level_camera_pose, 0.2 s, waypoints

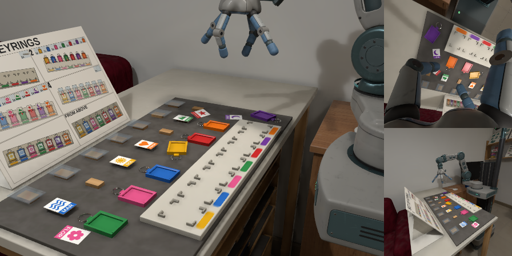R 117 220 1034, -5 99 -9, -76 -10 -64, 61, tips 0 -38 157, 124 0 138, 0 42 158, -124 0 138. Camera 1276, 0 39 92, 100 0 0
R529555509495599491424490436061t500500500i500500500m500500500r500500500

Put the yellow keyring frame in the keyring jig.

R510569494495599490409491459053t500503500m500494500
